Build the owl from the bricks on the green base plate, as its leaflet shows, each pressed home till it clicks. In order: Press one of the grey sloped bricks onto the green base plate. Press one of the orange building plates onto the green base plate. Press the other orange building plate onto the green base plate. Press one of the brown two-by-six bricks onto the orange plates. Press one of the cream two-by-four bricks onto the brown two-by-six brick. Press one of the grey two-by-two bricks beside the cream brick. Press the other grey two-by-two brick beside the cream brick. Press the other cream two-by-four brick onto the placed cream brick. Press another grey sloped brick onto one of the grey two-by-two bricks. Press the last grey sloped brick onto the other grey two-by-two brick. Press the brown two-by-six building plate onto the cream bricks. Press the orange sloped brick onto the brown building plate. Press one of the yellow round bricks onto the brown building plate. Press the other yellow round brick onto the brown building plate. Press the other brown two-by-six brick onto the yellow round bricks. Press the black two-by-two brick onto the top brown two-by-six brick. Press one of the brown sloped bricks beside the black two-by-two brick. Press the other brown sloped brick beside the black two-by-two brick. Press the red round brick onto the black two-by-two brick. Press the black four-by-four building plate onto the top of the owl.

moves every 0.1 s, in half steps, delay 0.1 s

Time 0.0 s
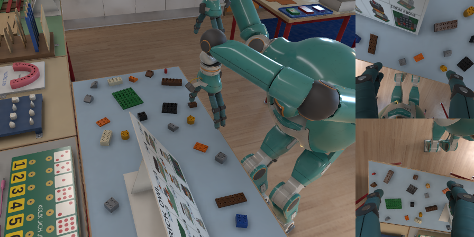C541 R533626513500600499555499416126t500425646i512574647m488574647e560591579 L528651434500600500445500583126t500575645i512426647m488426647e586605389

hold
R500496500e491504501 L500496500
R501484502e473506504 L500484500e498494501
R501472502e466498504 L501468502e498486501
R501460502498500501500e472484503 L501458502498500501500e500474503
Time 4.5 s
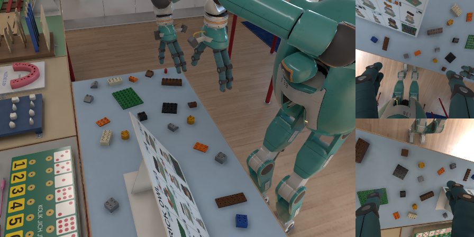C541 R499648492515597479553475419126t500425646i512574647m488574647e528597571 L528616434500600499445500583126t500575645i512426647m488426647e592574398

R507564434509480509500e468514434
R508558438510480510500e472510434
R507546444510480510500e478502437
R508540453510480510500e481498440
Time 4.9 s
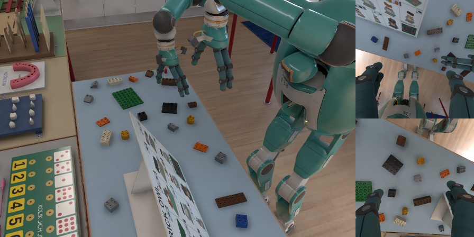C541 R501662477510599490568486428126t500425646i512574647m488574647e520600553 L528616435500600499445500584126t500575645i512426647m488426647e592573398

R507536458510482510500e486496446
R504528465508486511500e491494453
R505522472507488510500e493494459
R504516478506488508500e495494469
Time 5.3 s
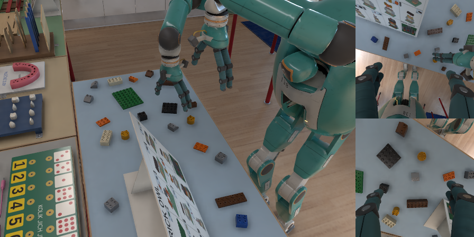C541 R502669469503600498577496436126t500425646i512574647m488574647e517599542 L528616434500600499445500583126t500575645i512426647m488426647e592573398

R501512484505490507500e495496476
R500506490
R502504496501498502500
hold
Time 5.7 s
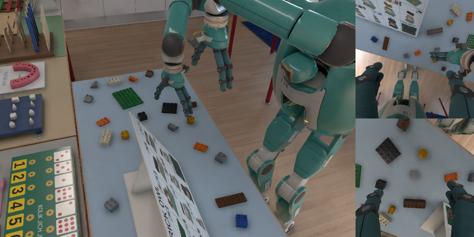C541 R502671467500600500580500440126t500425646i512574647m488574647e517598539 L528616435500600499445500584126t500575645i512426647m488426647e592573398

hold
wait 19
Rt500505500i500495500m500495500
Rt500512500i500488500m500488500
hold
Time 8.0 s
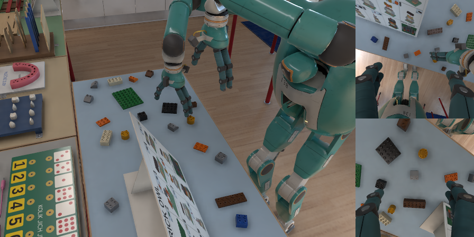C541 R502671467500600500580500440121t500430646i512568647m488568647e517598539 L528616435500600499445500583126t500575645i512426647m488426647e592573398

Rt500510499i500489499m500489499
Rt500507500i500489500m500489500
Rt500506500i500489500m500489500
Rt500505500i500488500m500488500
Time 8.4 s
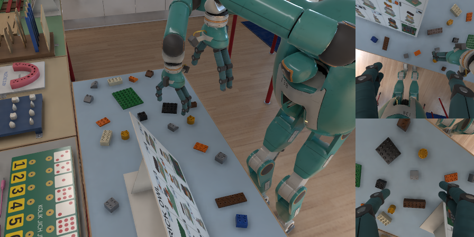C541 R502671467500600500580500440096t500441646i512554647m488554647e517598539 L528616435500600499445500583126t500575645i512426647m488426647e592573398

Rt500506499i500489498m500489498
Rt500507500i500488494m500488494
Rt500508500i500489490m500489490
Rt500509499i500494493m500494493
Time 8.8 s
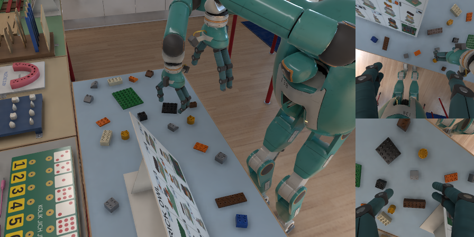C541 R502671467500600500580500440073t500449646i512539642m488539642e517598539 L528616435500600500445500583126t500575645i512426647m488426647e592573398

Rt500509495i500497494m500497494
Rt500509492
Rt500507493i500499498m500499498
Rt500506503i500495499m500495499
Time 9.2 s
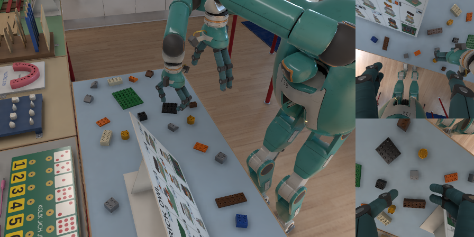C541 R502671467500600500580500440060t500459640i512536636m488536636e517598539 L528616435500600499445500583126t500575645i512426647m488426647e592573398

Rt500499502i500501500m500501500
R500502500t500501496i500501500m500501500
R500504500t500504496i500499500m500499500
R500506500t500501495i500501500m500501500
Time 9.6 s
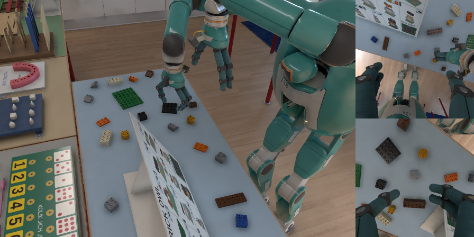C541 R502671467500600500580500440055t500463637i512535636m488535636e517599539 L528616435500600499445500583126t500575645i512426647m488426647e592573398

R500508500t500500497
R500508500
R500510500
R498512501
